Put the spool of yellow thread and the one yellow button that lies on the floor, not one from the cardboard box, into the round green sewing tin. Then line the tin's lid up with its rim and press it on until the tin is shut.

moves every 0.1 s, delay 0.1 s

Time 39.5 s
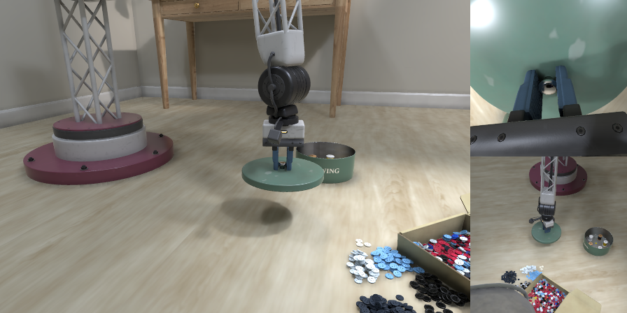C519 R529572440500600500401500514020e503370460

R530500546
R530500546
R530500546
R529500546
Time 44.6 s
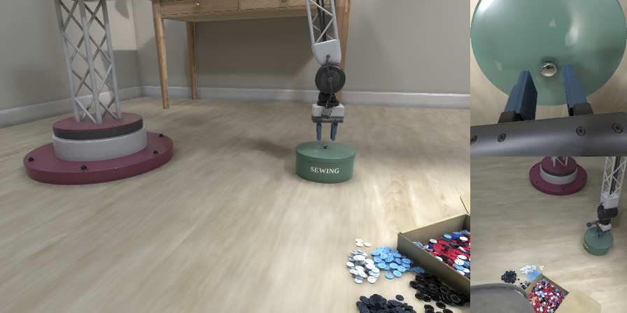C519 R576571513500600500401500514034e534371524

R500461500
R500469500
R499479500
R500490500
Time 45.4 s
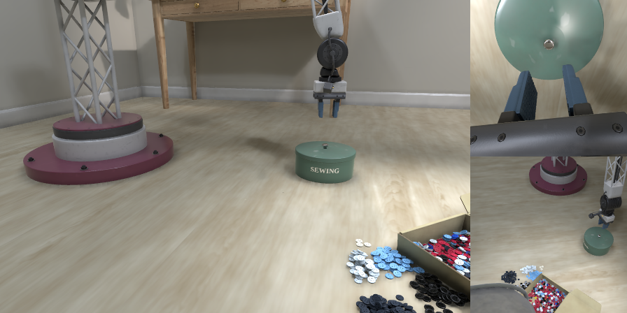C519 R576557513500600500401500514034e533357524

hold
hold
hold
hold
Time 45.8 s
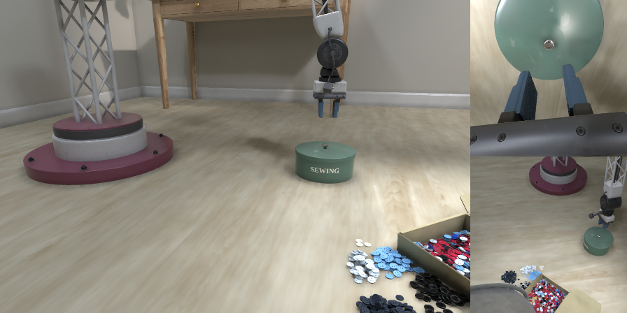C519 R576557513500600500401500514034e533357524

hold
hold
hold
hold
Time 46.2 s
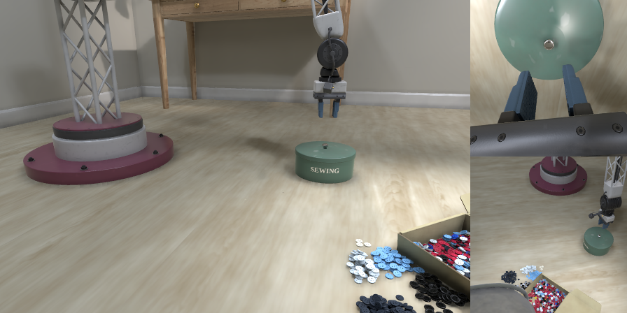C519 R576557513500600500401500514034e533357524

done
